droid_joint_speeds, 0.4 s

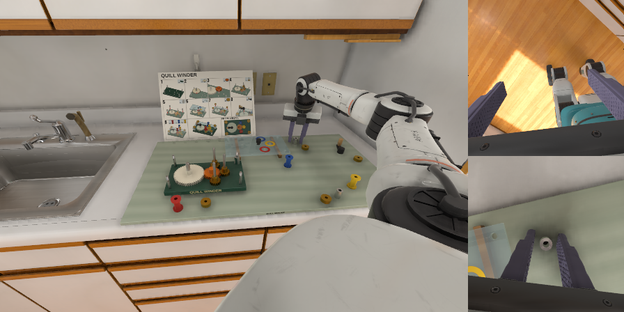R joints 82 86 -82 55 -101 76 38, 365 -793 32, 11 -27 -96, -93 -37 0, 34. L joints 141 48 -104 117 131 -97 67, 319 192 244, 0 0 -100, 0 -100 0, 128. Torso joints 383. Base. Head -51 35. Camera 125 -69 445, 51 -64 -57, -78 -62 0

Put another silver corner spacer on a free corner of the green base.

[0.00, 0.00, 0.00, 0.00, 0.00, 0.00, 0.00, 1.00, 0.00, 0.00, 0.00, 0.00, 0.00, 0.00, 0.00, 0.00, 0.000, 0.000, 0.000, 0.000, 0.00, 0.00]
